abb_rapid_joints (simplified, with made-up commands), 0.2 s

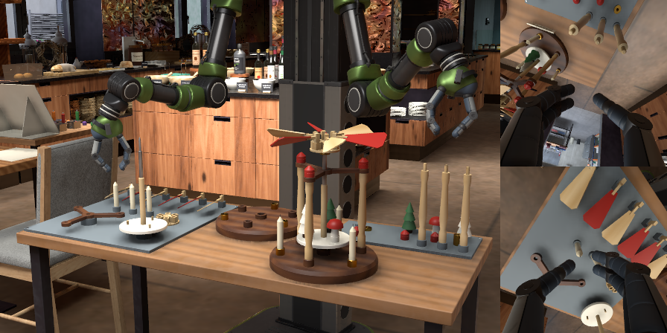R joints 4 11 92 -17 -76 -148, 565 -277 137, -11 8 -99, -80 59 14, 24, tips 0 -21 145, 12 20 146, -12 20 146. L joints 58 14 114 -11 -91 -122, 384 649 301, 46 0 -89, -32 93 -16, 27, tips 0 22 145, 12 -21 146, -12 -21 146. Torso joints 751. Base. Camera 1865 1200 539, -78 -59 -21, -60 80 -1
T_ROB_R: MoveAbsJ [4.2,11.5,92.2,-17.0,-76.3,-148.0], v10, fine, tool0;
T_ROB_R: g_MoveTo 24.4;
T_ROB_R: Set_thumb [0.0,-21.0,145.2];
T_ROB_R: Set_index [11.5,20.5,146.3];
T_ROB_R: Set_middle [-11.5,20.5,146.3];
T_ROB_L: MoveAbsJ [58.3,14.5,113.5,-11.2,-91.2,-121.9], v10, fine, tool0;
T_ROB_L: g_MoveTo 26.6;
T_ROB_L: Set_thumb [0.0,22.4,145.4];
T_ROB_L: Set_index [11.5,-21.2,146.3];
T_ROB_L: Set_middle [-11.5,-21.2,146.3];
Set_torso [750.7];
Set_base [0.0,0.0,0.0];

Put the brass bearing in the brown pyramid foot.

T_ROB_R: g_MoveTo 25.0;
T_ROB_R: Set_thumb [0.0,-21.3,145.3];
T_ROB_R: Set_index [11.5,20.9,146.4];
T_ROB_R: Set_middle [-11.5,20.9,146.4];
T_ROB_L: MoveAbsJ [63.6,10.9,110.7,-12.8,-86.0,-132.1], v400, fine, tool0;
T_ROB_L: g_MoveTo 27.1;
T_ROB_L: Set_thumb [0.0,22.7,145.4];
T_ROB_L: Set_index [11.5,-21.6,146.4];
T_ROB_L: Set_middle [-11.5,-21.6,146.4];
